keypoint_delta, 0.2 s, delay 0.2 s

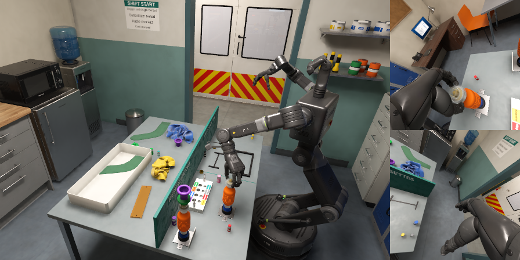R 499 617 1716, 0 100 0, -77 0 64, 96, tips 15 -12 123, 21 106 124, 4 106 125, -13 107 122, -28 104 102. L 193 799 898, 1 100 0, -45 0 89, 45, tips 15 -16 125, 24 -75 126, 6 -75 126, -10 -41 65, -21 -39 59. Base. Camera 1009, 1 50 86, 100 -3 0

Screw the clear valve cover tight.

R500500501 L500513500517500486485501514t506448477i497526492m499524490r500500497l500500497 B500500500
